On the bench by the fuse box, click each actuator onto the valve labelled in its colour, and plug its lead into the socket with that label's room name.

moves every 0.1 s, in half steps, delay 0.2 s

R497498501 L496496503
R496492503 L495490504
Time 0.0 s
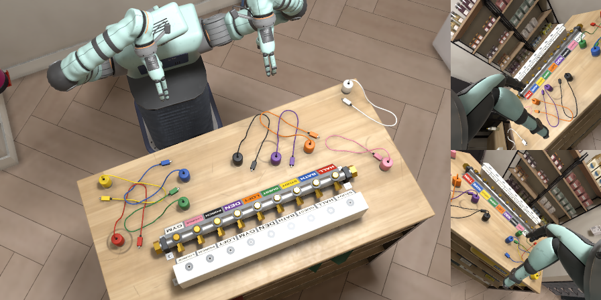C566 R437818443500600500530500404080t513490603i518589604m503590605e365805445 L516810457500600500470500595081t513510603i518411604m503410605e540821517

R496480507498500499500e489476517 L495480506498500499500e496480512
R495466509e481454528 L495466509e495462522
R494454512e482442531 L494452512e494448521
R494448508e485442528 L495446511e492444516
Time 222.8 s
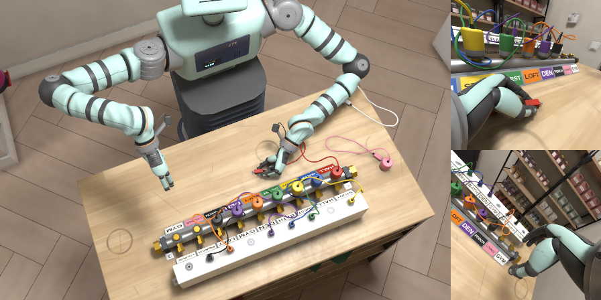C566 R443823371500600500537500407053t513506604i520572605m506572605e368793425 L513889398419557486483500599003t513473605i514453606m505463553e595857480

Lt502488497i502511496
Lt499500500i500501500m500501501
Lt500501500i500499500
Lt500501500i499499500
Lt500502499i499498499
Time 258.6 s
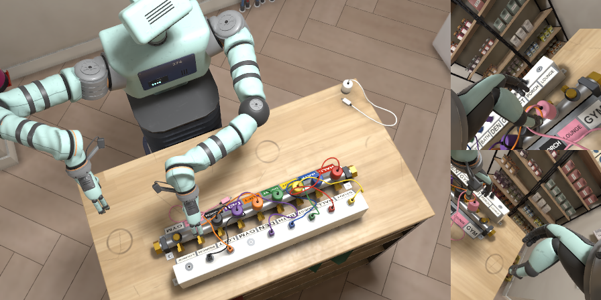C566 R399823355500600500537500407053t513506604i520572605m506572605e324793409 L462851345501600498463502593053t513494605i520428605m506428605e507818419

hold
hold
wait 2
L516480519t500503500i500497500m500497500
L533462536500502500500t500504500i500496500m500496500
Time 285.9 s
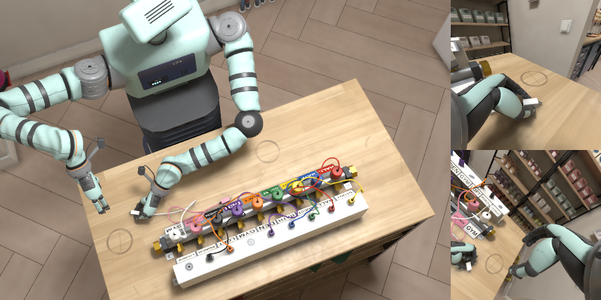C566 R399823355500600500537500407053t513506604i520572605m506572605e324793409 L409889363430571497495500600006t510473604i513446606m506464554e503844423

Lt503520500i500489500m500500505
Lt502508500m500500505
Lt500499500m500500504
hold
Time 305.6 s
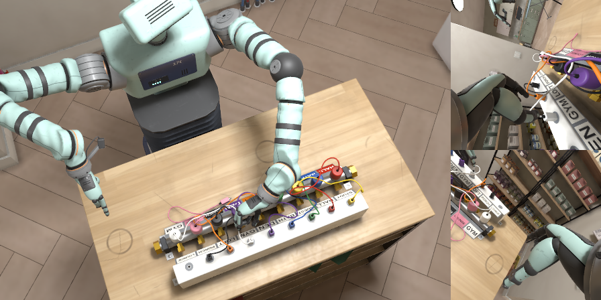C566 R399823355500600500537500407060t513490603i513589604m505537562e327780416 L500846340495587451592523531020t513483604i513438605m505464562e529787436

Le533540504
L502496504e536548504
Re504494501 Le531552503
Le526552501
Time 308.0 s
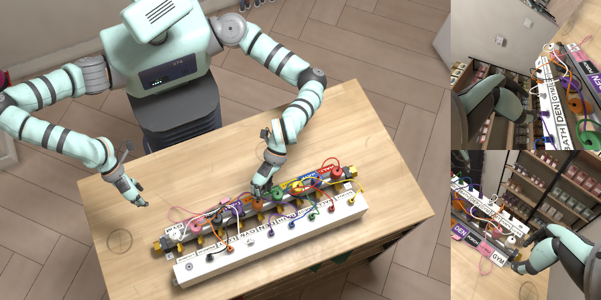C566 R430839360533594508541494409021t513515604i513562605m505536562e339781401 L515832365514595471559515579020t513483604i513438605m505464562e555827453

R578570519510492464500t500499500 L544478571514448512500e522480542
R575570519508492465500 L543480573514448514500e521478544
R572572517508492465500e522638443 L543480573514448514500e516490537
R572574517510492467500e516676456 L543482573511448515500e509516523
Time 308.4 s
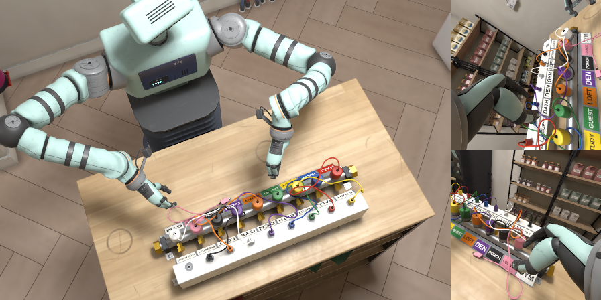C566 R448854364555582517543490410021t513516604i513563605m505537562e347796387 L525828381515598486523510597020t513483604i513438605m505464562e561822464

R571572515510492467500e517700480 L543482573508450515500e507526519
R565572513507494470500e523702504 L545486574508452515500e508522528
R556566511505498475500e529672522 L545486574507460514500e510510537
R548558512503498484500e535632527 L542486572505468510500e512502544
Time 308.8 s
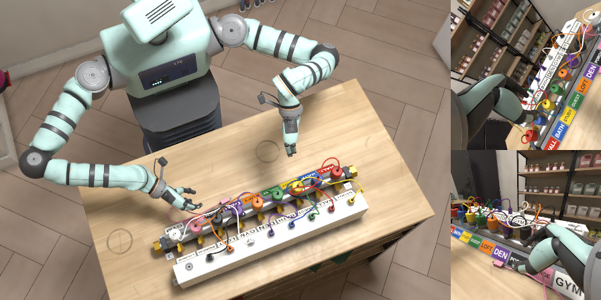C566 R465870368571565527546486413022t513515604i513563605m505537562e352835382 L534825397506600497483504599020t513483604i513438605m505464562e563826471

R535544511502498491500e530588523 L533488560505480504500
R524530509e523556517 L524490546503492503500
R512516505 L511494525
R506508502 L502496507
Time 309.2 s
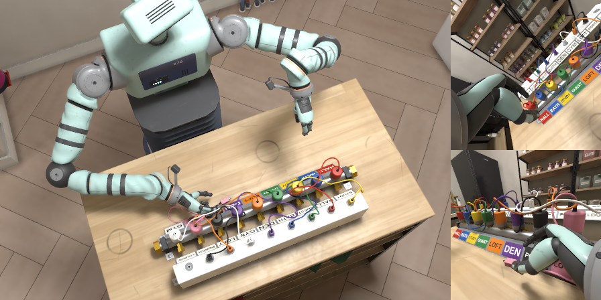C566 R475881370576557530547484413022t513515604i513563605m505537562e358855386 L542823411500600499463500593019t513483604i513438605m505464562e566827481

Re505516507 L499496502501500498500
R499500502
hold
hold
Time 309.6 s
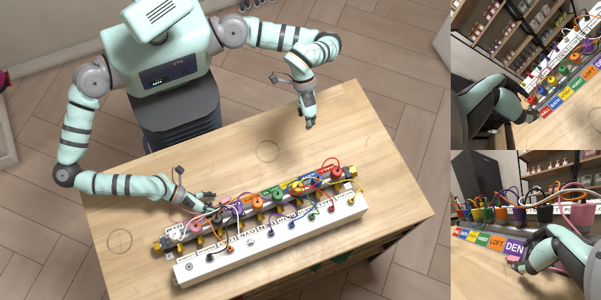C566 R476883370576557530546484413022t513515604i513563605m505537562e359859388 L544822413500600500463500593019t513483604i513438605m505464562e566826482

hold
hold
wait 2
R497496500 L496498499
R496496499
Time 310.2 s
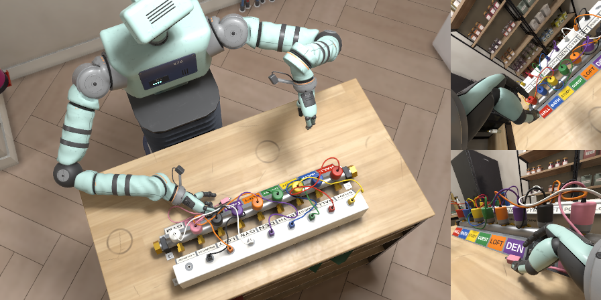C566 R476883370576557530546484413022t513515604i513563605m505537562e359859388 L544822413500600500463500593019t513483604i513438605m505464562e566826482

hold
hold
L496498502
hold
R502502504t500505500i500496500
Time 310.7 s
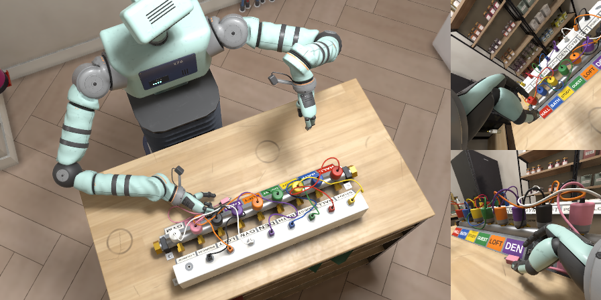C566 R476883370576557530546484413022t513515604i513563605m505537562e358858388 L543823412500600500463500593019t513483604i513438605m505464562e566826481

R509508508498502499500 L499496502
R515514510i500496500e520532514
R519518511t500504500i500496500e524538518
R519516508i500496500e524536518
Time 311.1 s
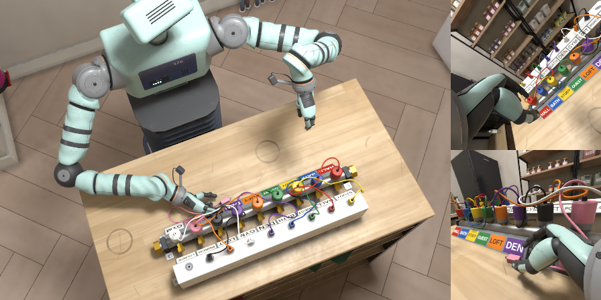C566 R477884371577557529546483413017t513519604i513560605m505537562e360862389 L543823412500600500463500593019t513483604i513438605m505464562e566826481

R515514507t500503500i500496500e520528514
R508508506t500503500i500496500e514518509
Rt500504500i500496500e506510505
R500502500i500496500
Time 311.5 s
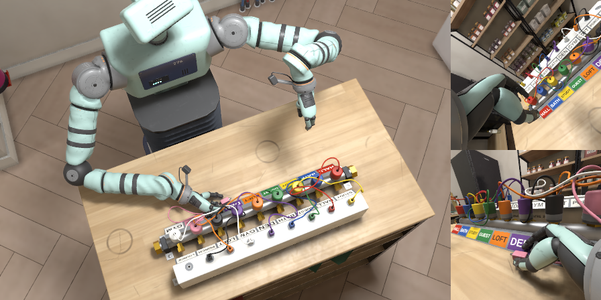C566 R481888372577557529546482413011t513522604i513556605m505536562e364868393 L543823412500600500463500593019t513483604i513438605m505464562e566826481

Rt500504500i500496500
Rt499504500i500495500
Ri499500500
Rt500505498i501494498m500501500
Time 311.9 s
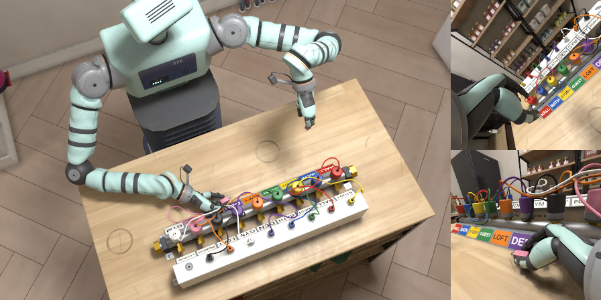C566 R481888373577557528545482413006t513526604i513552605m505536562e364869393 L543822412500600500463500593019t513483604i513438605m505464562e566826481

Rt501512496i502486495m500500498
Rt502519493i504480492m500500497
hold
Rt502519493m500500497
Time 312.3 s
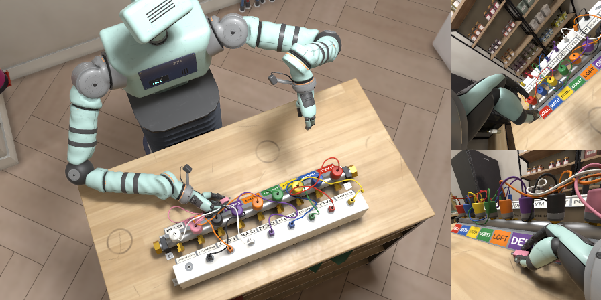C566 R481888372577557528545482413003t513527604i515550605m505536560e364869393 L543823412500600500463500593019t513483604i513438605m505464562e566826481

Ri496482492m500500497
Rt506518493i494483492
Rt507518493m500500497
hold
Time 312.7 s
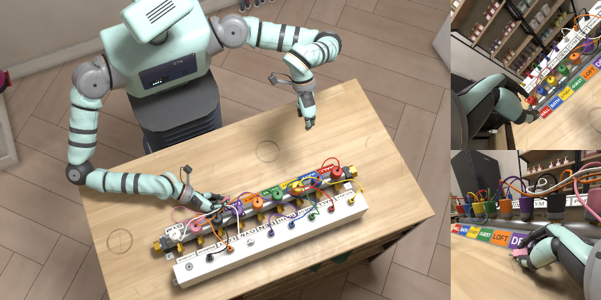C566 R482888372577557529545483413002t511528604i513550605m505536556e364869393 L543823412500600500463500593019t513483604i513438605m505464562e566826481

hold
Rt502518493i504481492m500501499
Rt501510496i502489496
R499498502t500501500i500499500m500500501
Rt500499500i500501500m500499501
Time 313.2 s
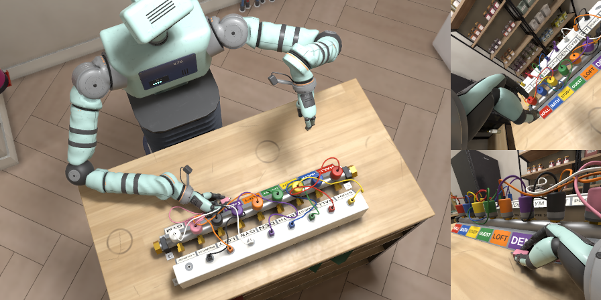C566 R482889372577557529546483413002t515528604i513550605m505536554e364869393 L543823412500600500463500593019t513483604i513438605m505464562e566826481

Rt500499500i500501500
Rt500499500i500502500
Rt500498500i500502500
Rt499492500i499508500m500500502
Rt499486500i500513500m500499503
Rt499487500i500516500m500500505
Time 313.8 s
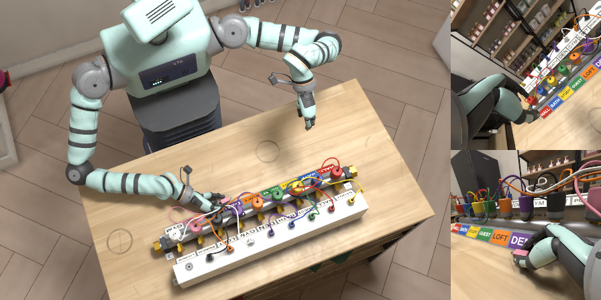C566 R482889372577557529545483413006t515525604i513553606m505536555e364869393 L543823412500600500463500593019t513483604i513438605m505464562e566826481

Rt499491500i500517499
Rt498494500i499516499m500501504
Ri498515499m500501503
Ri498515500 L498498499
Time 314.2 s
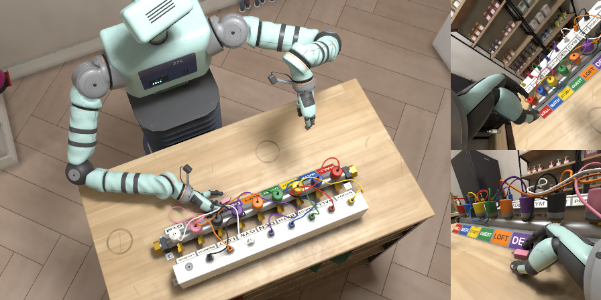C566 R481888373577557529546482413024t514512604i514562604m505536560e364869393 L543822413500600500463500593019t513483604i513438605m505464562e566826481

Ri498515500
Rt498498500i497516500
Ri497516500
Ri497516500
Rt498499500i496517499
R498500493
R494496492i496518499
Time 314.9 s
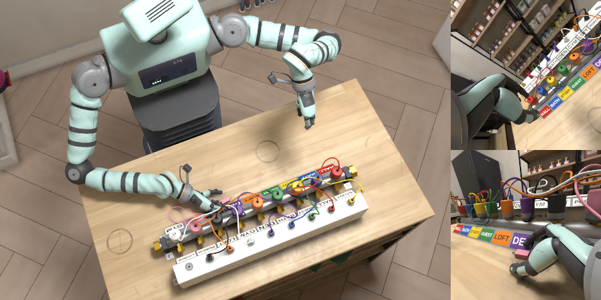C566 R481888373577557529546482413028t513510605i514565605m505536562e364869393 L543822413500600500463500593019t513483604i513438605m505464562e566826481

R489492491e493498502
R485488487t501501500i496517498e490500502
R482486487i496515498e487494500
R482486490i496513498
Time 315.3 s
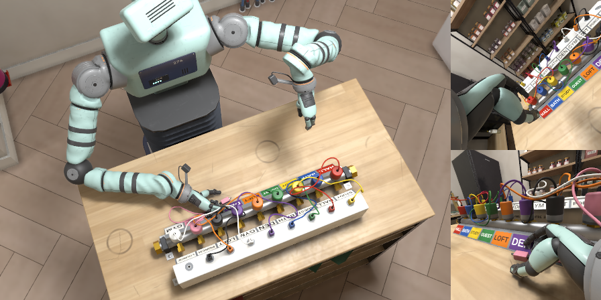C566 R480886372577557529546482413031t512509605i513570606m505536562e363868393 L543823413500600500463500593019t513483604i513438605m505464562e566826481

R484484491i496510498
R485488493t500501500i497506499
R488490495i498503499
Ri499500500
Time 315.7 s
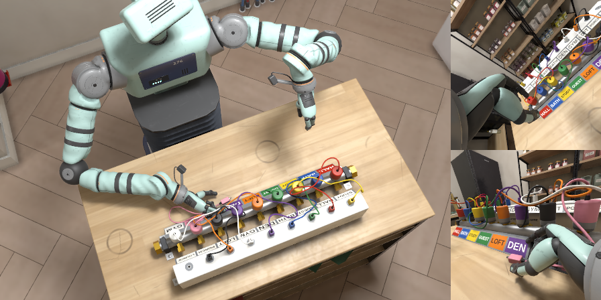C566 R477884371577557529546483413034t513510604i511577605m505536562e360866392 L543823412500600500463500593019t513483604i513438605m505464562e566826481

R496494499i500497500
Ri501495501
Ri502493501
Ri502493501
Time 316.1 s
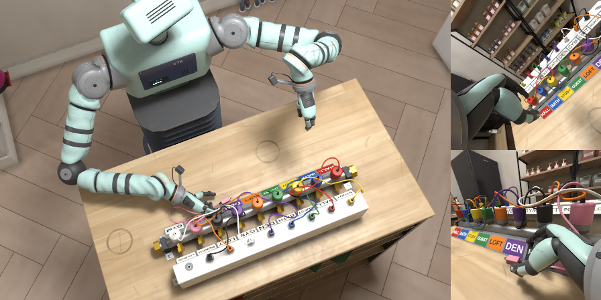C566 R476883370577557529546483413032t512511604i510575605m505536562e359865392 L543823412500600500463500593019t513483604i513438605m505464562e566826481

R497498503i502494500
hold
hold
R506506502500498500500t500503500i500496500
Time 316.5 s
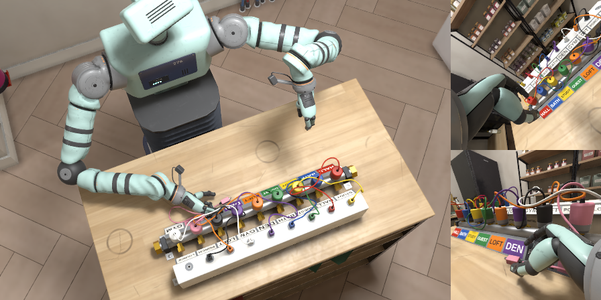C566 R476883370577557529545483413028t512511605i513568605m505536562e359865392 L543823412500600500463500593019t513483604i513438605m505464562e566826481

R513514506500496500500t500504500i500495500
R519518508500496500500i500495500
R521520510500496500500t500504500i500495500
R516516509t500504500i500495500
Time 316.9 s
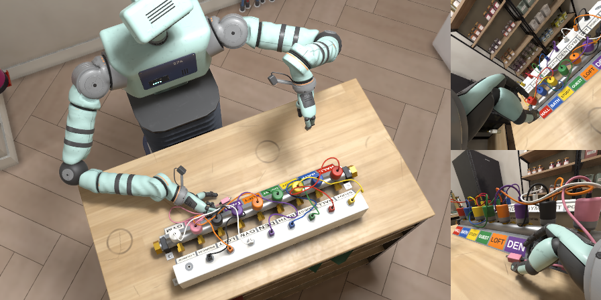C566 R479886371576557531547483414023t512514605i513563605m505536562e362866392 L543823412500600500463500593019t513483604i513438605m505464562e566826481

R510512506t500504500i500495500e516516506
R506510502t500504500i500496500e510512506
Rt500504500i500495500e507504501
Rt500504500i500495500
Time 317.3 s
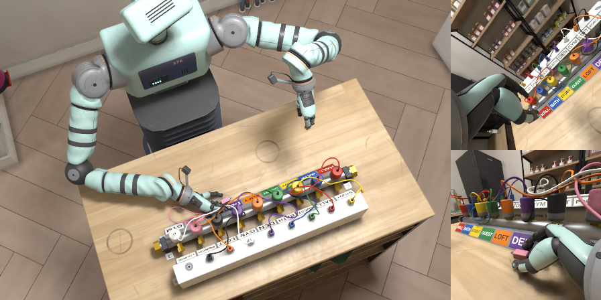C566 R481888373576557531548482414015t513519605i513557605m505536561e364869393 L543822413500600500463500593019t513483604i513438605m505464562e566826481

Rt500505500i500495500
Rt499505500i500495500
Rt499505500i500495500
Rt500505500i501494500
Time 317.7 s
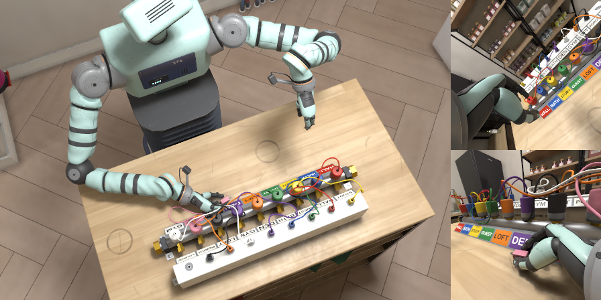C566 R481888372576557530548482414007t513524605i513552606m505535561e364869393 L543822413500600500463500593019t513483604i513438605m505464562e566826481

Rt500503499i500496499
Rt501511497i502489496m500501500
Rt502518493i503482492m500501498
Rt502520492i504481491m500500497
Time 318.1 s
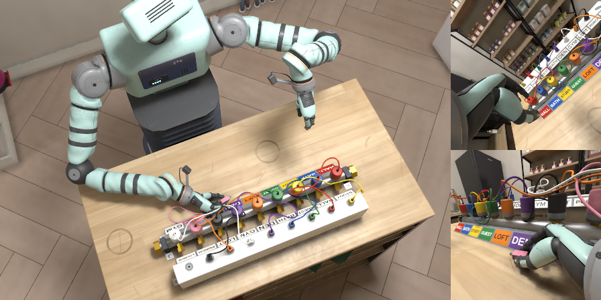C566 R481888372576557530548482414004t513525605i513549606m505535561e365869393 L543822413500600500463500593019t513483604i513438605m505464562e566826481

Rt502521492i504480491
Rm501500497
Ri504481492
Rm501500498
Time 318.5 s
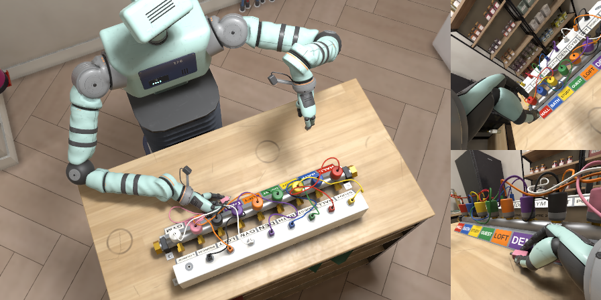C566 R482889372576557531548482414003t513526604i513548605m505535557e365869393 L543823412500600500463500593019t513483604i513438605m505464562e566826481

Rm500501498
hold
hold
R497486503496500507500
R492468506492502519500m500501499
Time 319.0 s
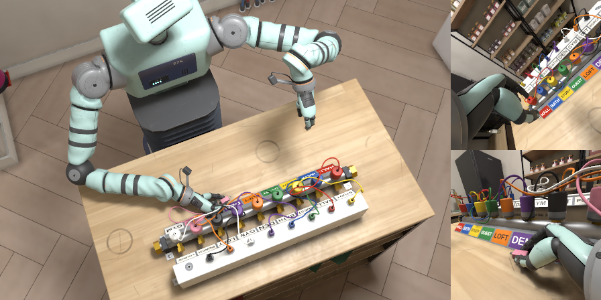C566 R482889372576557531548483414003t514526604i513549605m505536554e365869393 L543822412500600500463500593019t513483604i513438605m505464562e566826481

R487448512487504528500t501518494i503483493
R479436519483504535500t501516495i503485494m500501499
R469428524481502541500t501518494i503483493
R460424526477502546500t502520493i504481492e515368442
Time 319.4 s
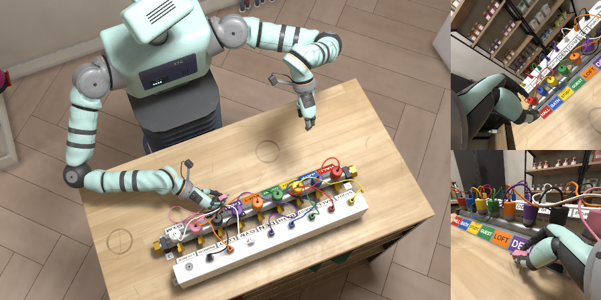C566 R479880374564574524550484415004t512526604i513549605m505537553e365859386 L543823412500600500463500593019t513483604i513438605m505464562e566826481

R452424523476504550500t503521492i504480491
R450422516476504553500
R451422506475502555500
R453422497473502553500
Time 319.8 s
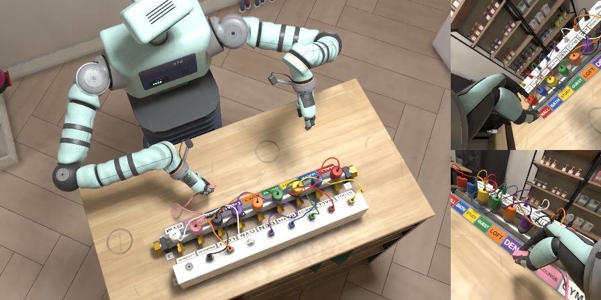C566 R468865378533594507552488416004t512526604i513549605m505538553e369830376 L543823412500600500463500593019t513483604i513438605m505464562e566826481

R455424488475500552500
R456424478473500553500
R459428471473500553500
R464432462475500552500e531386534
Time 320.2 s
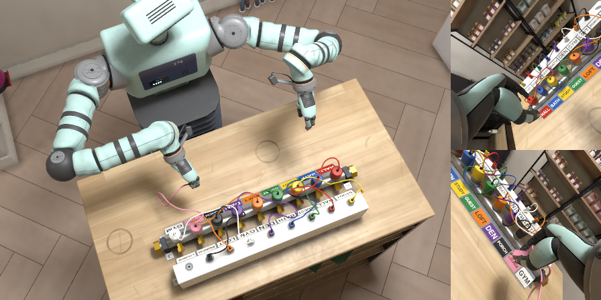C566 R459851375500599489555491417004t512527604i513549605m505538553e373809375 L543823412500600500463500593019t513483604i513438605m505464562e566826481

R472438450476500547500e531384544
R479442438476500540500e528400547
R488452424483498530500e526438535
R495464412489498519500e522468521
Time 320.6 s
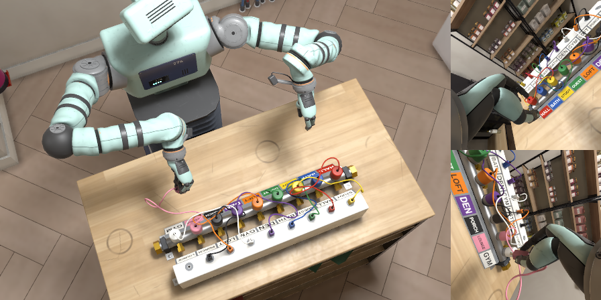C566 R450836363462587469558496418004t512527604i513549605m505538553e381779385 L543823412500600500463500593019t513483604i513438605m505464562e566826481

R503482403492500509500e520494504
R509500400e523514491
R516522404e531528485
R519540409
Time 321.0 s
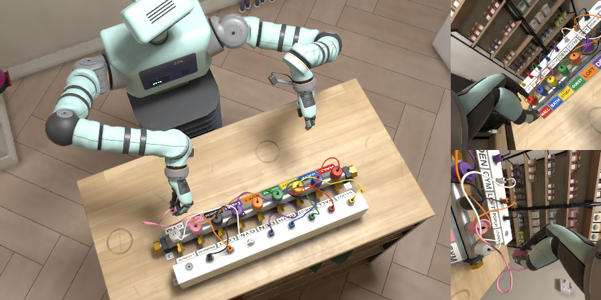C566 R451832342454582465558498419004t512527604i513549605m505538553e385777387 L543823412500600500463500593019t513483604i513438605m505464562e566826481

R521556419
R521566429
R518566439
R514560449
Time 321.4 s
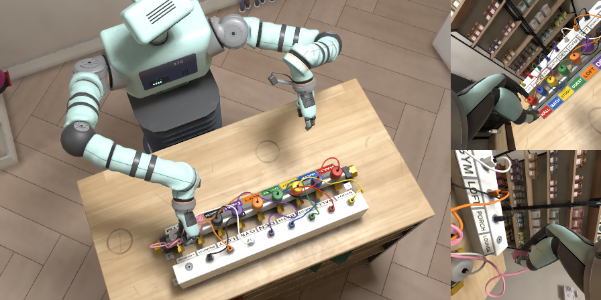C566 R456843324454582465558498418004t512527604i513549605m505538553e394787382 L543823412500600500463500593019t513483604i513438605m505464562e566826481

R510544467
R507528480e524522497
R503516490t503517494i503483493e517510501
R500506497t504515495i503485494
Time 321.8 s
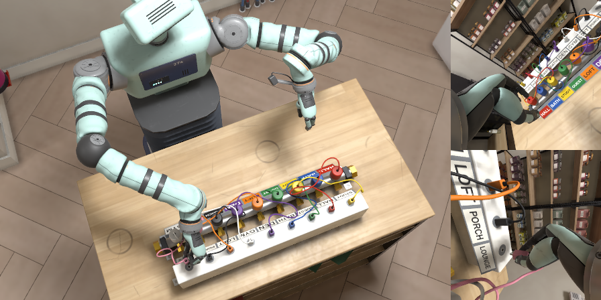C566 R459853316454582465558497419004t512527604i513549605m505538553e400795380 L543823412500600500463500593019t513483604i513438605m505464562e566826481

R497504500t503509498i502491497
R498500499
hold
Rt501511497
